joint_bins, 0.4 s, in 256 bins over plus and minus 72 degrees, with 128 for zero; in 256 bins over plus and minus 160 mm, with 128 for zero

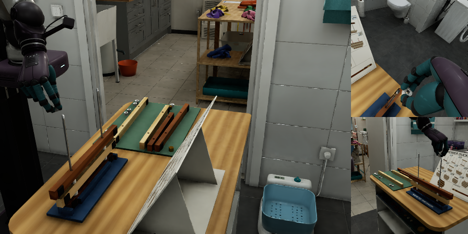R joints 69 32 29 88 143 -28 -126, 484 -443 316, 24 9 -97, 34 -94 -1, 7, tips 15 35 124, 24 55 125, 6 61 125, -10 43 56, -22 42 51. Torso joints 753. Base. Camera 1011 -1160 689, -26 86 -44, 96 28 0

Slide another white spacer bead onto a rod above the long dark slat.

123 130 125 127 125 130 134 0 128 127 128 128 128 128 128 127 127 128 128 128 128 128 128 128 128 128 128
